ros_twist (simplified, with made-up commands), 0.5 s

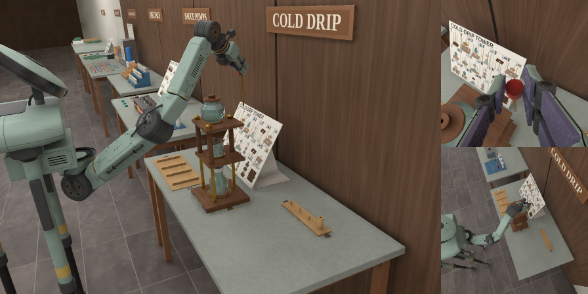R 871 -11 601, 66 40 -64, 51 -86 -2, 21. Base. Camera 257 -1289 854, 34 86 -38, 92 -39 -7

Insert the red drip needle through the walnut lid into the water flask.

twist: {linear: {x: -0.136, y: 0.157, z: 0.093}, angular: {x: 0.01, y: -0.02, z: 0.38}}
gripper: {position: 0.012}
cmd_vel: {linear: {x: 0.000, y: 0.000}, angular: {z: 0.000}}
